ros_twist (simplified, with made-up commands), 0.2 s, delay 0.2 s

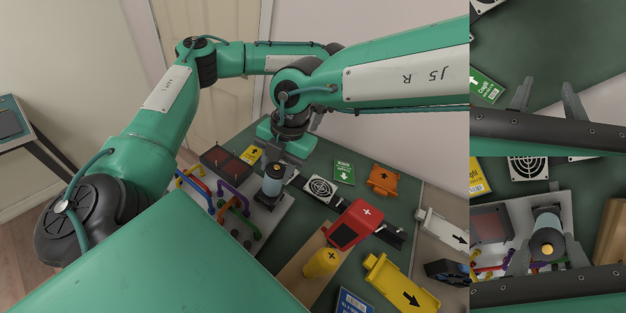R 377 166 151, -1 1 -100, 4 -100 -1, 49. L 684 211 112, 0 0 -100, 62 78 0, 43. Base. Camera 114 57 475, 51 48 -71, 68 -73 0

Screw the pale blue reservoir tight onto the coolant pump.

right_twist: {linear: {x: 0.001, y: -0.003, z: -0.001}, angular: {x: -0.02, y: 0.03, z: -1.99}}
right_gripper: {position: 0.046}
left_twist: {linear: {x: 0.000, y: 0.000, z: 0.000}, angular: {x: 0.00, y: 0.00, z: 0.00}}
left_gripper: {position: 0.043}
cmd_vel: {linear: {x: 0.000, y: 0.000}, angular: {z: 0.00}}
